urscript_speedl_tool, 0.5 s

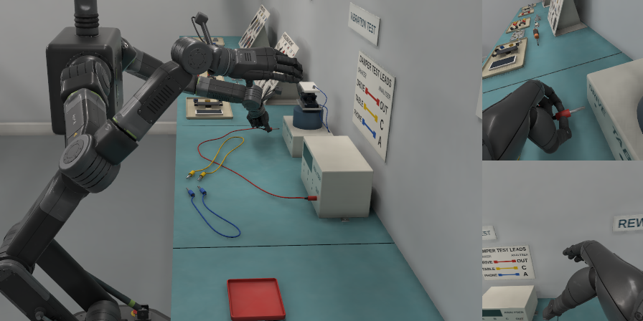R 79 340 1364, 42 61 67, 90 -39 -21, 96, tips 15 -12 123, 21 106 124, 4 106 125, -13 107 122, -28 104 102. L 125 789 2273, 39 92 8, 19 0 -98, 2, tips 17 -34 106, 19 -56 108, 6 -46 62, -10 -43 56, -22 -42 51. Base. Camera 823, 1 37 93, 100 -2 0

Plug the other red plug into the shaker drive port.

speedl(in_tool([0.000, 0.000, 0.000, 0.00, 0.00, 0.00]), a=5) # right
rq_move(0) # right
set_thumb([0.000, 0.000, 0.000]) # right
set_index([0.000, 0.000, 0.000]) # right
set_middle([0.000, 0.000, 0.000]) # right
set_ring([0.000, 0.000, 0.000]) # right
set_little([0.000, 0.000, 0.000]) # right
speedl(in_tool([0.017, 0.003, 0.005, -0.03, 0.01, 0.04]), a=5) # left
rq_move(255) # left
set_thumb([0.000, 0.000, 0.000]) # left
set_index([0.000, 0.000, 0.000]) # left
set_middle([0.000, 0.000, 0.000]) # left
set_ring([0.000, 0.000, 0.000]) # left
set_little([0.000, 0.000, 0.000]) # left
set_base([0.000, 0.000, 0.000])
